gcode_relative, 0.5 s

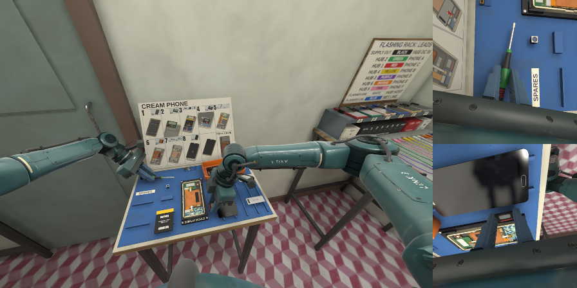R 396 -55 28, -1 29 -96, -100 -4 -1, 27. L 570 176 22, -9 -56 -83, -99 16 0, 15. Base. Camera 116 -16 480, 80 -14 -58, -18 -98 0

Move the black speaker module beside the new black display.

T1 G91 G1 X0.3 Y0.1 Z-11.2 A-0.1 B0.1 C-0.4 S25.1
T2 G91 G1 X-0.3 Y-0.6 Z-4.8 A0.0 B0.0 C0.0 S0.0
